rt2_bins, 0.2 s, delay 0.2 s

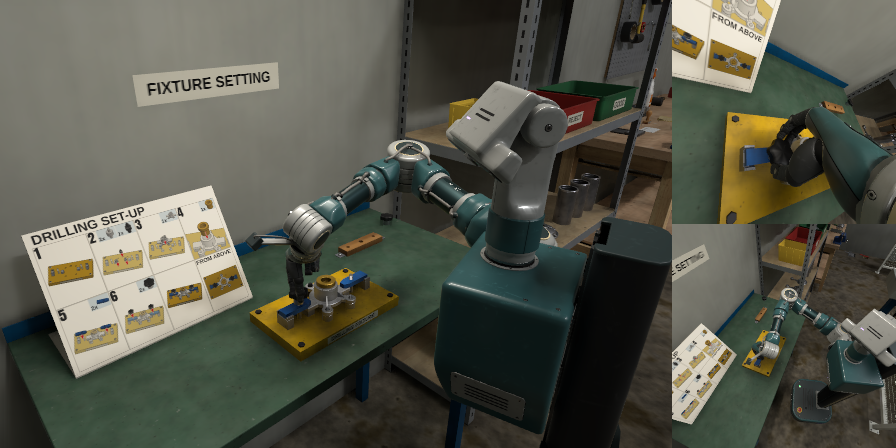R 496 -70 99, -2 1 -100, 68 -73 -2, 36, tips 13 18 124, 24 69 125, 6 70 124, -10 43 56, -22 42 51. Base. Camera -58 656 678, 48 -77 -42, -85 -53 0

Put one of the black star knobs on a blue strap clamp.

0 128 127 128 128 127 128 198 128 128 128 128 128 128 128 128 128 128 128 128 128 128 128 128 128 128
